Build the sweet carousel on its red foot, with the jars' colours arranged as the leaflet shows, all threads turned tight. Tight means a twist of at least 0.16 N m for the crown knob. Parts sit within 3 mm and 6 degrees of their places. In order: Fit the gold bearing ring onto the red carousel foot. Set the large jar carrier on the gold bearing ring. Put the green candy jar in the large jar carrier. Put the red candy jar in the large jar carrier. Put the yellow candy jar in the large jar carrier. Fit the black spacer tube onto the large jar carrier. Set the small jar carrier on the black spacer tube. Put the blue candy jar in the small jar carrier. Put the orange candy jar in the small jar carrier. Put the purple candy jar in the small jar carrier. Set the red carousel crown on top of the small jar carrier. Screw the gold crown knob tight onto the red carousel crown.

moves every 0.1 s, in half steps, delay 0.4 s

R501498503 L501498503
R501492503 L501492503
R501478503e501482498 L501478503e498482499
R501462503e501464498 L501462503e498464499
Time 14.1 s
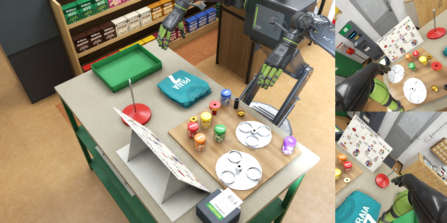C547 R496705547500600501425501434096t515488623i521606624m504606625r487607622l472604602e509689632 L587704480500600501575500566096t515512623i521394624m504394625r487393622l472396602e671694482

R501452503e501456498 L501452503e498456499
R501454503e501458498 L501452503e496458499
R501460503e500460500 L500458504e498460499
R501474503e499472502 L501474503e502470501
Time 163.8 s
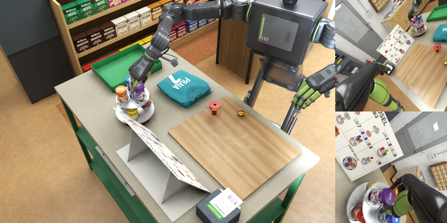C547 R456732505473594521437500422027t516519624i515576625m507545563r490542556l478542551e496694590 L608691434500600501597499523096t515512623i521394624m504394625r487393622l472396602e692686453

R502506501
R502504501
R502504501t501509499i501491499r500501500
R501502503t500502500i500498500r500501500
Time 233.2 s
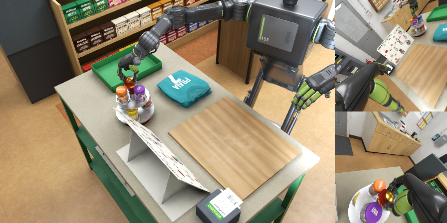C547 R445726511501600500400501506029t514525624i524570625m506569625r490540561l479539555e497691582 L608691434500600501597499523096t515512623i521394624m504394625r487393622l472396602e692686453

R502498501498478499500t502513497i499494498m500495498r500500497l501500497
R502498501498552499500
R503498499500594500500t500509498m500496499r500500497l501501497
R503498499500606500500t502510498r500500497
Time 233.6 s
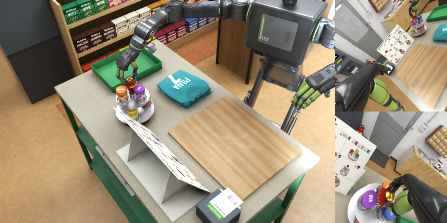C547 R445726511500600501423500437026t515528624i524569625m506568625r490540565l478539559e496693595 L608691435500600501597499523096t515512623i521394624m504394625r487393622l472396602e692686453

R500498500501610498500t502511497i499494499m500495499l500500498
R499498502501612498500l500500498
R501498503500576500500t501505499i500498500m500498500l500500499
R503498503501520503500t500501500i500501500m500501500r500500501l500500501
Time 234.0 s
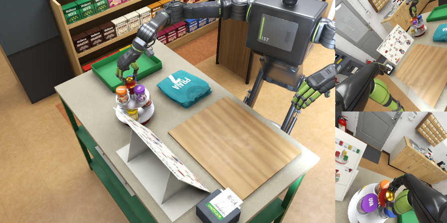C547 R445726511500600500401500487024t513529624i524568625m506567624r491540561l479540555e496691586 L608691434500600501597499523096t515512623i521394624m504394625r487393622l472396602e692686453

R500498504502464501500t500498500i500503500m500503500
R500498504500420500500
R500496504499398502500t500499500
R500496504499392502500t502500501m500500501r500500503l500500502
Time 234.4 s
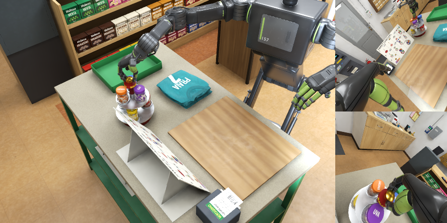C547 R445726511500600500407500538025t513528624i524568625m506567625r491540560l479540554e499690573 L608691434500600501597499523096t515512623i521394624m504394625r487393622l472396602e692686453

R499498502499398502500t502499501i500496501m500496501r499500505l500499505
R499496502497408501500i500496500
R502496501498462499500t501501500i500499500m500499500
R502498501498540499500t501507499i500498499m500498499
